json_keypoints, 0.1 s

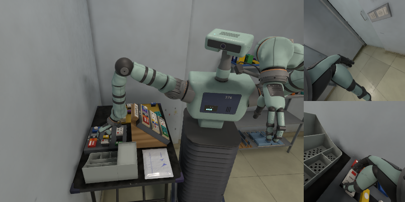R 173 -634 73, 17 3 -99, 24 -97 1, 39, tips 14 12 105, 18 64 105, 4 64 105. L 534 -7 502, 0 0 -100, -100 0 0, 81, tips 13 10 103, 18 -89 104, 3 -90 105. Base. Camera 956 -258 783, -88 -10 -47, -12 99 1
{"right": {"points": [153.0, -638.1, 191.4, 165.8, -605.4, 72.8, 180.2, -662.9, 73.4], "thumb": [14.1, 12.3, 104.7], "index": [17.7, 64.3, 105.4], "middle": [3.7, 64.2, 105.5]}, "left": {"points": [533.8, -6.7, 622.2, 483.3, -6.9, 502.3, 583.9, -6.9, 502.1], "thumb": [12.7, 10.3, 103.3], "index": [17.8, -89.0, 104.3], "middle": [3.4, -89.5, 105.3]}, "base": [0.0, 0.0, 0.000]}

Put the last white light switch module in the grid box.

{"right": {"points": [152.5, -639.0, 184.3, 167.1, -613.3, 65.9, 178.0, -656.9, 66.3], "thumb": [15.4, 35.5, 99.7], "index": [17.6, 49.9, 102.6], "middle": [4.0, 55.5, 103.3]}, "left": {"points": [533.9, -6.6, 622.1, 483.3, -6.8, 502.3, 583.9, -6.9, 502.0]}, "base": [0.1, -0.2, 0.000]}
